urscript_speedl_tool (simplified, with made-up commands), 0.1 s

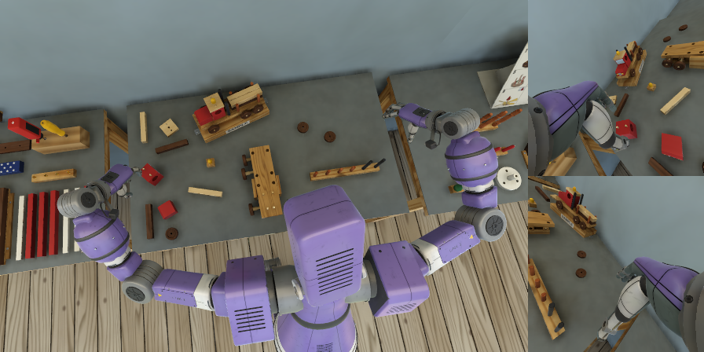R 455 945 412, 0 100 0, -61 0 80, 96, tips 15 -12 123, 21 106 124, 4 106 125, -13 107 122. L -427 944 215, 0 100 0, -34 0 -94, 38, tips 15 -10 124, 15 -82 125, 7 -43 74, -10 -40 66. Base. Camera 1181, 0 97 25, 100 0 0

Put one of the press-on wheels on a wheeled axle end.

right: speedl(in_tool([0.000, 0.000, 0.000, 0.00, 0.00, 0.00]), a=5)
right: rq_move(0)
right: set_thumb([0.000, 0.000, 0.000])
right: set_index([-0.020, 0.001, 0.000])
right: set_middle([0.000, -0.170, -0.010])
right: set_ring([0.000, -0.109, 0.010])
left: speedl(in_tool([0.000, 0.000, 0.000, 0.00, 0.00, 0.00]), a=5)
left: rq_move(155)
left: set_thumb([0.000, 0.000, 0.000])
left: set_index([0.000, 0.000, 0.000])
left: set_middle([0.000, 0.000, 0.000])
left: set_ring([0.000, 0.000, 0.000])
set_base([0.000, 0.000, 0.00])
